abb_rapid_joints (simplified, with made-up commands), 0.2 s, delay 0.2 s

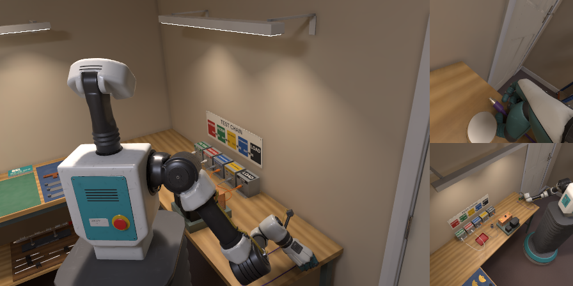R joints -15 32 83 -8 -79 139, 252 -574 -3, 26 -18 -95, -57 -82 0, 14, tips 18 27 107, 17 67 108, 6 43 74, -10 40 66, -22 40 59. Torso joints 458. Base. Camera -785 -369 997, 90 10 -41, 8 -99 -6
MoveAbsJ [-15.1,32.5,83.0,-7.5,-79.3,139.0], v10, fine, tool0;
g_MoveTo 13.6;
Set_thumb [17.8,26.6,107.4];
Set_index [17.4,67.1,107.7];
Set_middle [6.4,43.3,74.2];
Set_ring [-9.7,40.2,65.7];
Set_little [-21.8,39.6,59.1];
Set_torso [458.2];
Set_base [0.0,0.0,0.0];

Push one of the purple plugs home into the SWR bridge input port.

MoveAbsJ [-14.0,32.0,81.0,-8.0,-78.2,138.6], v40, fine, tool0;
g_MoveTo 14.2;
Set_thumb [17.5,26.4,106.5];
Set_index [17.3,67.2,107.7];
Set_middle [6.4,43.4,73.9];
Set_little [-21.6,39.6,59.2];
Set_base [-0.2,0.0,0.0];
